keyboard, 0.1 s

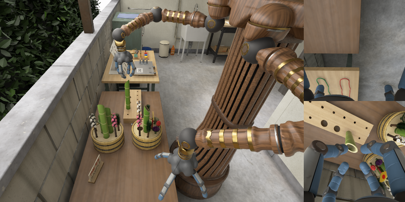R -161 611 1096, 13 99 -4, -30 0 -95, 47, tips 0 -33 179, 33 0 178, 0 33 179, -33 0 178. L 165 776 411, 0 100 0, 65 0 76, 195, tips 0 136 159, 138 0 162, 0 -138 162, -138 0 162. Base. Camera 1004, 3 62 79, 100 -5 0

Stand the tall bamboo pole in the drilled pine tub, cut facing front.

R> a1 f20 w1 x1
